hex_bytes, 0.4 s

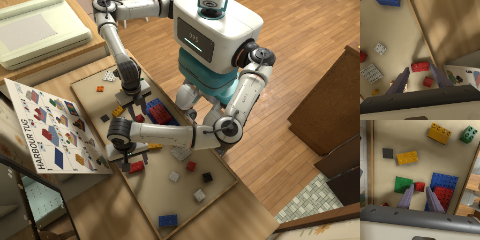R -163 763 512, 0 100 0, 80 0 61, 42. L -154 763 284, 0 100 0, -94 0 -34, 73. Base. Camera 816, 2 84 54, 100 -2 0

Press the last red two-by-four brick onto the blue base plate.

7F58058B0800800800ACE8008008008008008006EF800800800
